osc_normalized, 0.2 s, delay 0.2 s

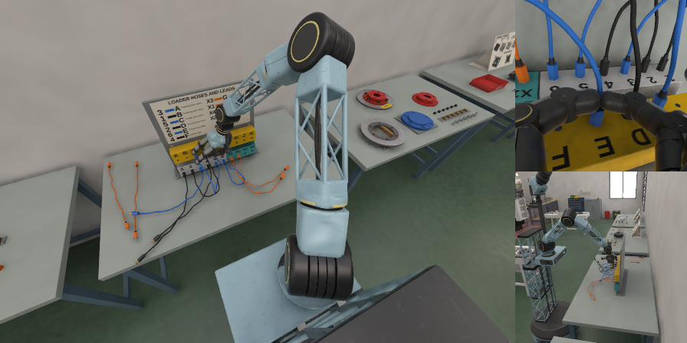R 751 88 161, 17 33 -93, -7 94 32, 0, tips 0 -13 160, 30 99 175, 0 8 162, -30 98 174. Base. Camera 9 172 914, 57 -25 -78, -41 -91 0

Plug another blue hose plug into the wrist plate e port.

[-0.025, 0.011, 0.038, 0.000, 0.000, 0.000, 0.76, 0.000, -0.016, 0.000, 0.000, 0.026, -0.022, 0.000, 0.013, -0.001, 0.000, 0.015, -0.013, 0.000, 0.000, 0.000]
